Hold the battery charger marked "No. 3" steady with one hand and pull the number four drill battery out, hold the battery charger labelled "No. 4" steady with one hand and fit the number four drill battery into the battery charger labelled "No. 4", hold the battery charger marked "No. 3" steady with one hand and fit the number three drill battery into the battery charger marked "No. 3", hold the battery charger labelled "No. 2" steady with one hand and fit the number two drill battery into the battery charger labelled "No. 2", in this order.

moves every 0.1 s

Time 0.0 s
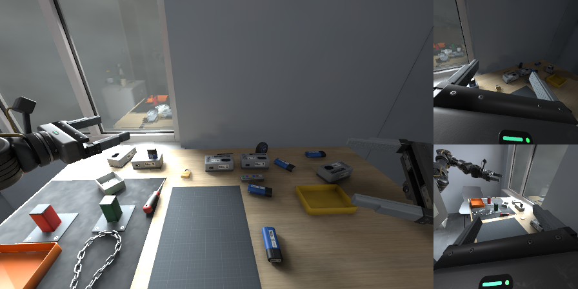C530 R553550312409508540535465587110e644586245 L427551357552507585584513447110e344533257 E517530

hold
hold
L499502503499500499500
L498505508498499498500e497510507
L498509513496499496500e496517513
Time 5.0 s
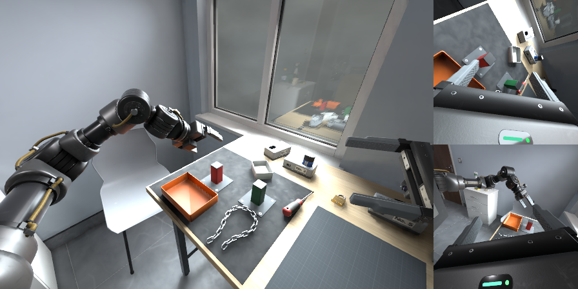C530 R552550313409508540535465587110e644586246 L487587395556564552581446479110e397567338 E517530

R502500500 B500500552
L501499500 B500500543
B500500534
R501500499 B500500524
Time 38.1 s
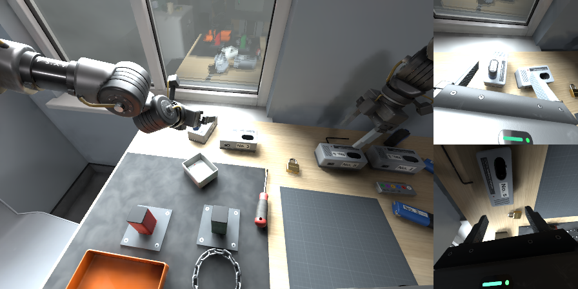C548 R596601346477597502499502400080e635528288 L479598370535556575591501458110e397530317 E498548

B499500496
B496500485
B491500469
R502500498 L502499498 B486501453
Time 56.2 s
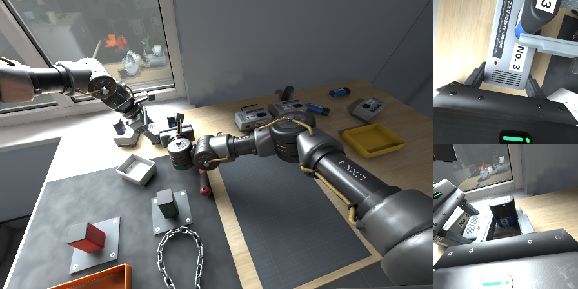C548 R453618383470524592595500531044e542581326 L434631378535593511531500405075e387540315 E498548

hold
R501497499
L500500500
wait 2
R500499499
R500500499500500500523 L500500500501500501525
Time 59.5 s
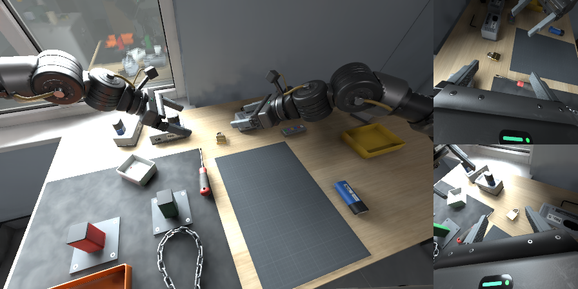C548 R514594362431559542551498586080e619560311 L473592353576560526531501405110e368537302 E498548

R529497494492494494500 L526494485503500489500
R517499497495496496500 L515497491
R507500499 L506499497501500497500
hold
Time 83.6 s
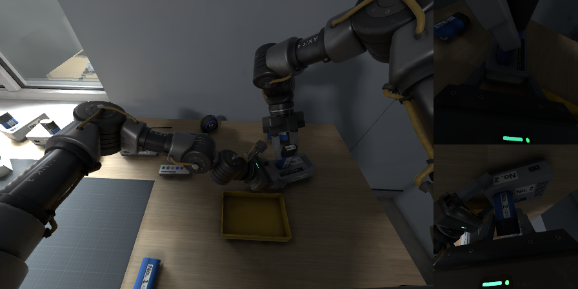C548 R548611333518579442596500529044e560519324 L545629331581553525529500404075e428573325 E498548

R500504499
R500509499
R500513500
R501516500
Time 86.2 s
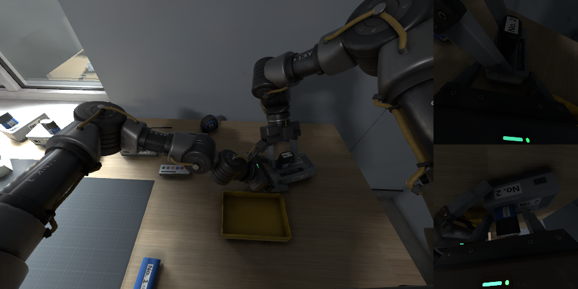C548 R548619333518579442596499529067e561525327 L545629331581553525529501404100e429573325 E498548

hold
hold
hold
R499498500500500501500 L498498499
R499495501501500501500 L496497499
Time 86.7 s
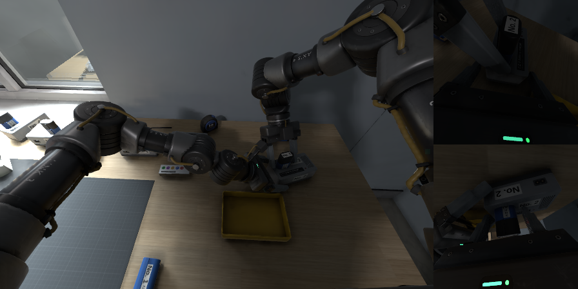C548 R548620333518579442596499529067e561525327 L545629330581553525529501404100e428573325 E498548

R499489504504500501500 L492492498
R498482506507500502500 L488486496
R498474508509500503500 L483480494
R498469508511500504540 L479478493
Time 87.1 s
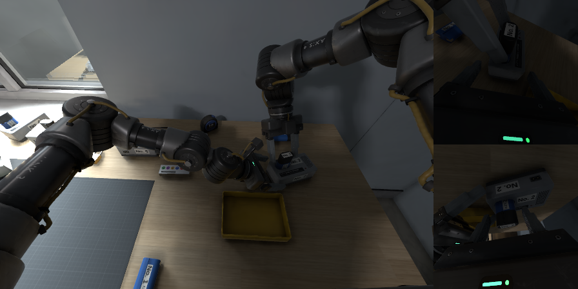C548 R548613335516584448596500529067e566519324 L541624329581552525529501404100e424569325 E498548

R501465506514500504540 L475475492
R506464503515500505540 L473472492499500500510
R515465497516500505539 L471468491
R523468492516501506500 L469467490e471466495
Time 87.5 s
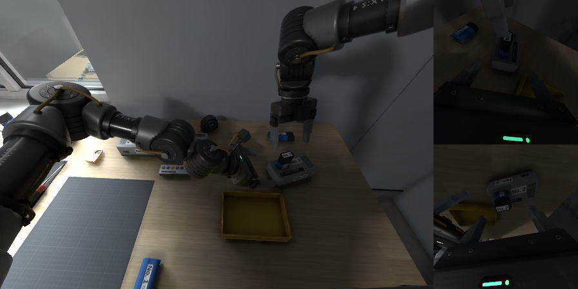C548 R550599337511594466596500529100e581506316 L530613326581553525529500404109e414560325 E498548

R527472489517501506500 L468466490e470463494
R528476489517500505500 L467465490
R524480491515499504500 L469467490
R519484493513500503500e535491467 L473472492
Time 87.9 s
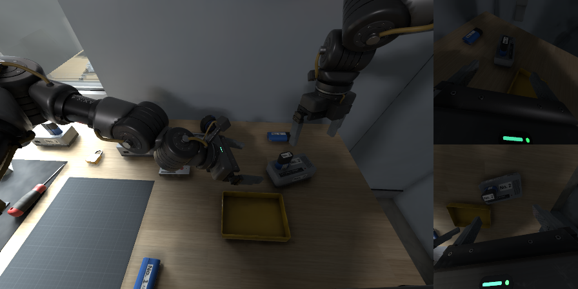C548 R560590333503599489596500529110e602499301 L517600322581553525529500404110e401546322 E498548

R512489496509500502500 L482482495
R507494498 L490490498
R503498499501500501500 L496495499
R501500500
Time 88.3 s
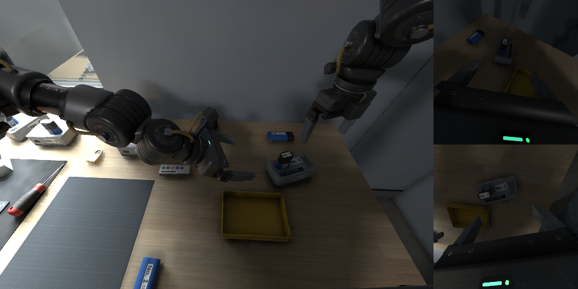C548 R564586331501600497596500529110e609497294 L512595320581553525529500404110e396541319 E498548

L500500500
hold
hold
hold
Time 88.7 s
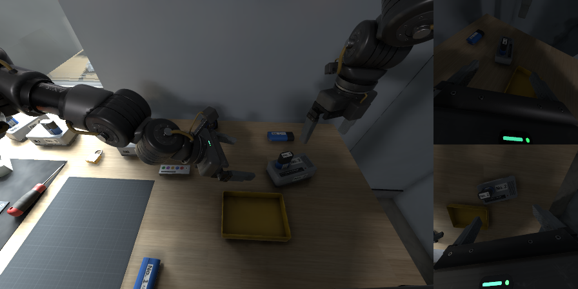C548 R564586331501600497596500529110e609498294 L512595320581553524529500404110e396541319 E498548

hold
hold
hold
hold
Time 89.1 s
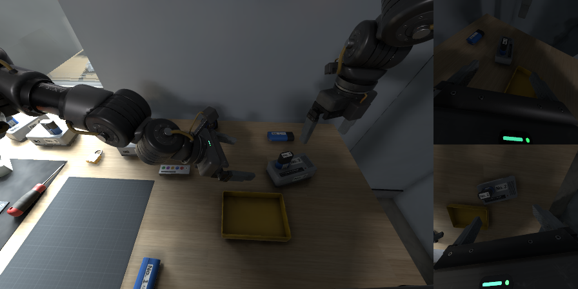C548 R564586331501600497596500529110e609498294 L512595320581553524529500404110e396541319 E498548

hold
hold
hold
hold
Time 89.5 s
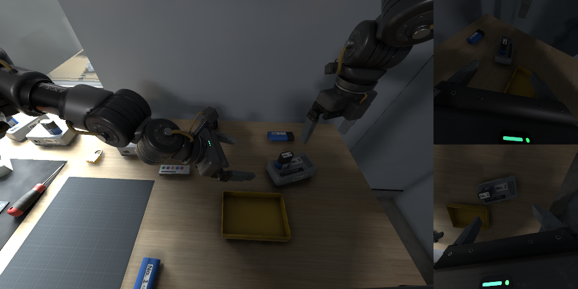C548 R564586331501600497596500529110e609498294 L512595320581553524529500404110e396541319 E498548

done
